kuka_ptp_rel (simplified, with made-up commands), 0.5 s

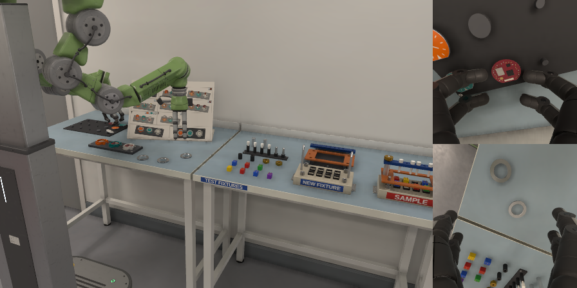R joints 30 -36 76 71 122 145 65, 372 -367 135, 0 0 -100, 89 46 0, 126, tips 18 -74 147, 18 74 147, -18 74 147, -18 -74 147. L joints 1 32 3 57 155 97 40, 653 186 19, 19 -7 -98, 34 94 0, 42, tips 18 29 131, 18 -29 131, -18 -29 130, -18 29 131. Torso joints 764. Base. Camera -878 -1041 612, 87 35 -36, 38 -92 1

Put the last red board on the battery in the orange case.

L: PTP_REL {A1 0.03, A2 0.07, A3 -0.15, A4 -0.20, A5 0.17, A6 -0.38, A7 0.11}
L: GRIP(36.1)
L: SET_thumb({thumb_x 0.0, thumb_y -4.0, thumb_z 0.0})
L: SET_index({index_x 0.0, index_y 3.8, index_z 0.0})
L: SET_middle({middle_x 0.0, middle_y 4.6, middle_z -0.2})
L: SET_ring({ring_x 0.0, ring_y -4.7, ring_z -0.1})
